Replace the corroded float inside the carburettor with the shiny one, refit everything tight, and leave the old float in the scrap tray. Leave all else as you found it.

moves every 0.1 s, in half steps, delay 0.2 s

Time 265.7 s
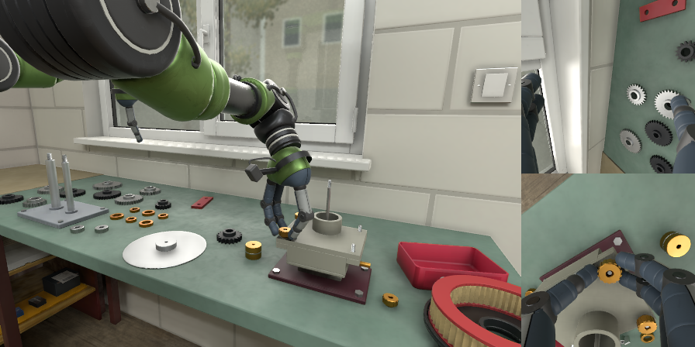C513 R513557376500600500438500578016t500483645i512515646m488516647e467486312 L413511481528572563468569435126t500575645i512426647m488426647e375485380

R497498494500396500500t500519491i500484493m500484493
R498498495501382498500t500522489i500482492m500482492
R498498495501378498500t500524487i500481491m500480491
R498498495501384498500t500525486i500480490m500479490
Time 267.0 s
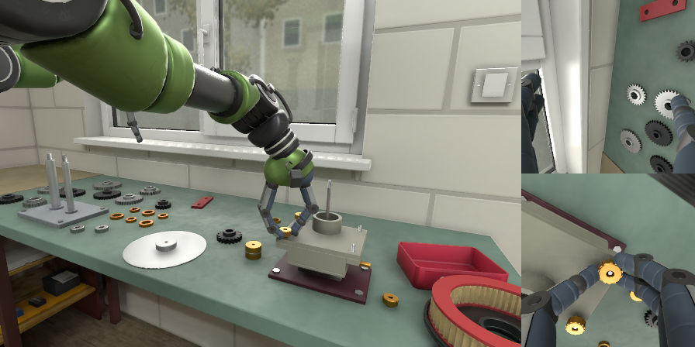C513 R513557376500600501401500486013t500484644i512514646m488515646e460482297 L413512482528572563468569435126t500575645i512426647m488426647e375485380

R474498497t500498500i500503500m500503500
R465498510t500499499i500505500m500504500
R458500522t500498499i500508500m500508500
R452500521t500501499
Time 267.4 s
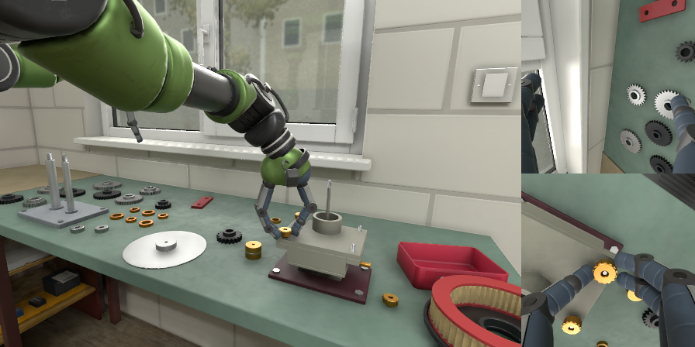C513 R511557376500600500401500486023t500476646i512516646m488516646e460482296 L413511481528572563468569435126t500575645i512426647m488426647e375485380

R445500508499498502500i500505501m500505500
R449500481
R462500456t500507499
R489500446t500505499i500501500
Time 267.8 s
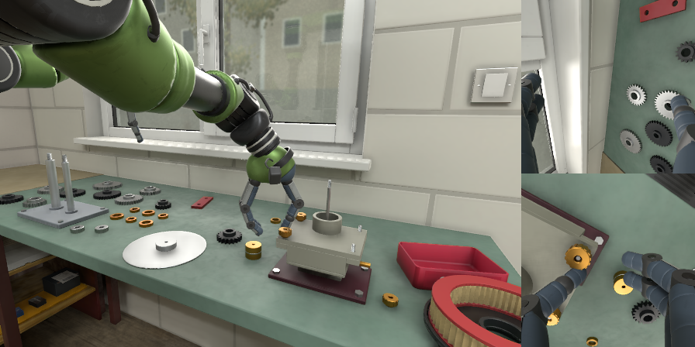C513 R504557380500600500401500485036t500470646i512523646m488523646e464482296 L413512482528572563468569435126t500575645i512426647m488426647e376485380

R515500444
R535500465
R545500488500502500500t500499500
R541500516t500498501
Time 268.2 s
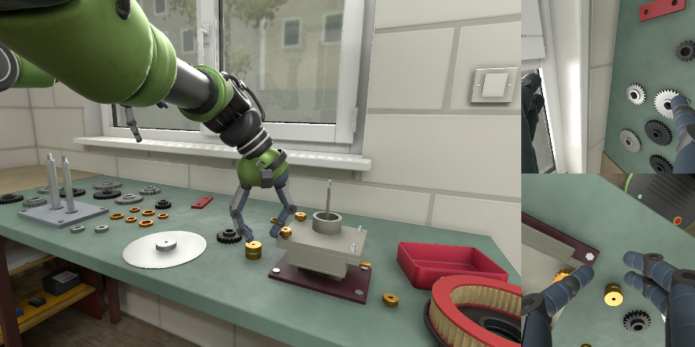C513 R502557372500600500401500485030t500477645i512524647m488524646e463480289 L413511481528572563468569435126t500575645i512426647m488426647e375485380

R532500538
R509500553t500494502
R486498559t500495501
R461500545t500502500
